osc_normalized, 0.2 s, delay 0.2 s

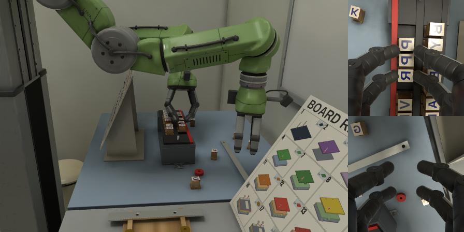R 510 -258 115, 0 0 -100, -34 -94 0, 27, tips 18 -21 146, 18 21 147, -18 21 147, -18 -21 146. L 380 -31 101, -4 -38 -93, -100 0 5, 15, tips 19 16 147, 18 -15 147, -18 -16 147, -18 16 147. Base. Camera 259 -884 434, 11 93 -36, 99 -11 2

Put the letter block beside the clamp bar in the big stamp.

[0.000, 0.000, 0.000, 0.000, 0.000, 0.000, 0.58, 0.000, 0.000, 0.000, 0.000, 0.000, 0.000, 0.000, 0.000, 0.000, 0.000, 0.000, 0.000, 0.000, 0.000, 0.000, 0.000, 0.000, 0.000, 0.66, 0.000, 0.024, 0.000, 0.000, -0.030, 0.000, 0.000, -0.030, 0.000, 0.000, 0.031, 0.000, 0.000, 0.000, 0.000]
